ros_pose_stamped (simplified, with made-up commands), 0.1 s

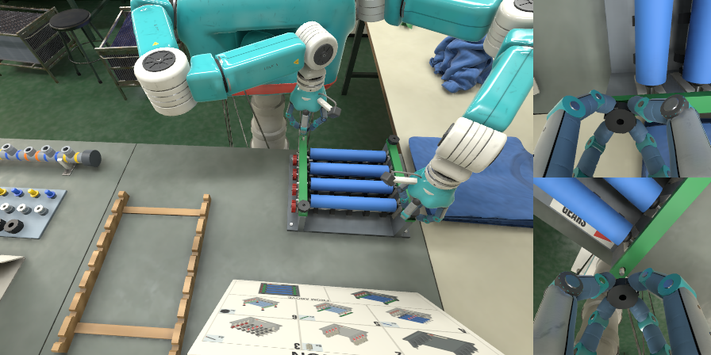R 285 87 913, 2 0 -100, -25 -97 0, 24, tips 0 -18 123, 17 0 123, 0 19 123, -16 0 123. L 528 298 878, 1 0 -100, -82 -57 -1, 23, tips 0 16 122, 17 0 122, 0 -20 123, -16 0 123. Base. Camera 787 -21 1417, -56 0 -83, 5 100 -3
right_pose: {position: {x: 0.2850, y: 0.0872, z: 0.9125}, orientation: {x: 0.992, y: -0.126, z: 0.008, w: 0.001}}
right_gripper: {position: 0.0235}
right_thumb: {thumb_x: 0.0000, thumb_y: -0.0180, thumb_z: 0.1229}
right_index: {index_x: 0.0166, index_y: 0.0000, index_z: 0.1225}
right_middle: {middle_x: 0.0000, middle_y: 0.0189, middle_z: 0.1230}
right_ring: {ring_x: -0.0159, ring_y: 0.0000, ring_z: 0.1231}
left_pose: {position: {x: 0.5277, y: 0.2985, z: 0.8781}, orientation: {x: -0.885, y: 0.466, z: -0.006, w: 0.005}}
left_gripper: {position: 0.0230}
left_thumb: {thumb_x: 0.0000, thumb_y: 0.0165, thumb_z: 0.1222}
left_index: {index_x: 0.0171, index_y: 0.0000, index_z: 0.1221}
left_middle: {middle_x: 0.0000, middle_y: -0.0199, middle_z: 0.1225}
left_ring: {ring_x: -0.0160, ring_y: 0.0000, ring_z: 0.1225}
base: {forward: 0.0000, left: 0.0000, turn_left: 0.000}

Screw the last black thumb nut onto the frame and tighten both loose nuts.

right_pose: {position: {x: 0.2855, y: 0.0872, z: 0.9123}, orientation: {x: 0.992, y: -0.126, z: 0.007, w: 0.001}}
right_gripper: {position: 0.0082}
right_thumb: {thumb_x: 0.0000, thumb_y: -0.0007, thumb_z: 0.1137}
right_index: {index_x: -0.0066, index_y: 0.0000, index_z: 0.1093}
right_middle: {middle_x: -0.0010, middle_y: -0.0062, middle_z: 0.1089}
right_ring: {ring_x: 0.0093, ring_y: 0.0000, ring_z: 0.1080}
left_pose: {position: {x: 0.5280, y: 0.2995, z: 0.8757}, orientation: {x: -0.737, y: 0.675, z: -0.008, w: 0.008}}
left_gripper: {position: 0.0081}
left_thumb: {thumb_x: 0.0000, thumb_y: -0.0049, thumb_z: 0.1091}
left_index: {index_x: -0.0138, index_y: -0.0030, index_z: 0.1011}
left_middle: {middle_x: 0.0000, middle_y: 0.0137, middle_z: 0.1001}
left_ring: {ring_x: 0.0156, ring_y: -0.0030, ring_z: 0.1005}
